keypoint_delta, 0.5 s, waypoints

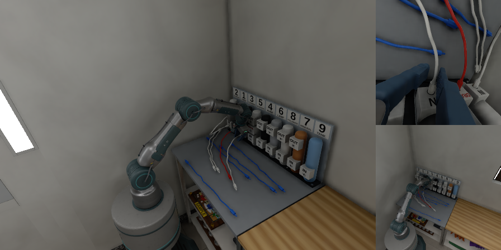R 228 802 1240, -11 91 40, -38 -41 83, 21. Base. Camera 867, -6 48 88, 99 13 0

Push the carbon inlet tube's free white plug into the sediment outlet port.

R469448456506500499512500502
